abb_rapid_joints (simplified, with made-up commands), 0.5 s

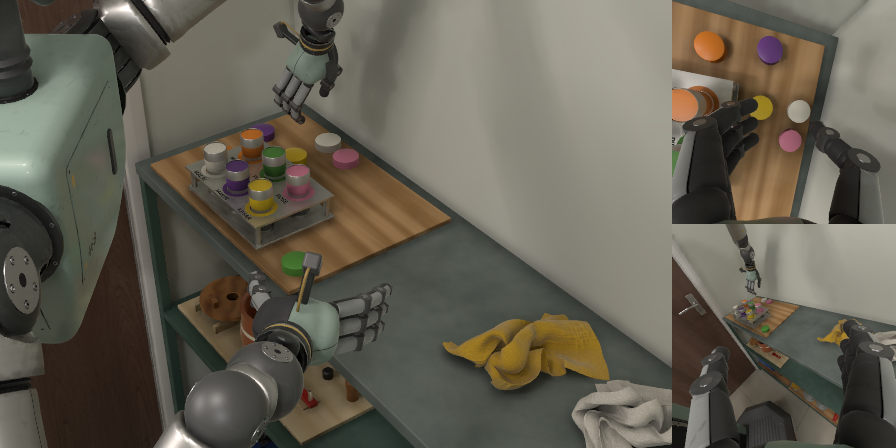R joints 14 40 0 141 -72 10 167, 386 -43 318, 15 94 -30, 97 -19 -13, 126, tips 0 -75 145, 23 74 147, 0 74 147, -23 74 147. L joints 121 27 125 95 16 18 4, 308 744 137, -15 33 -93, 70 70 14, 59, tips 0 39 145, 23 -38 147, 0 -38 147, -23 -38 146. Torso joints 806. Base. Camera 481 -1030 1122, -6 81 -58, 100 6 -2
T_ROB_R: MoveAbsJ [14.2,39.6,0.5,140.6,-71.9,9.9,166.7], v10, fine, tool0;
T_ROB_R: g_MoveTo 126.1;
T_ROB_R: Set_thumb [0.0,-75.3,145.1];
T_ROB_R: Set_index [23.0,73.6,146.7];
T_ROB_R: Set_middle [0.0,73.6,146.7];
T_ROB_R: Set_ring [-23.0,73.6,146.7];
T_ROB_L: MoveAbsJ [121.1,27.0,124.6,95.1,16.5,18.0,3.9], v10, fine, tool0;
T_ROB_L: g_MoveTo 59.2;
T_ROB_L: Set_thumb [0.0,39.0,144.6];
T_ROB_L: Set_index [23.0,-37.9,146.8];
T_ROB_L: Set_middle [0.0,-37.9,146.7];
T_ROB_L: Set_ring [-23.0,-37.5,146.2];
Set_torso [806.3];
Set_base [0.0,0.0,0.0];

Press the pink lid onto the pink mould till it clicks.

T_ROB_L: MoveAbsJ [123.1,36.3,132.2,83.3,16.5,30.5,19.9], v100, fine, tool0;
T_ROB_L: g_MoveTo 59.5;
T_ROB_L: Set_thumb [0.0,39.4,144.7];
T_ROB_L: Set_index [23.0,-38.2,146.9];
T_ROB_L: Set_middle [0.0,-38.2,146.8];
T_ROB_L: Set_ring [-23.0,-37.9,146.3];
Set_base [0.0,-0.1,0.0];
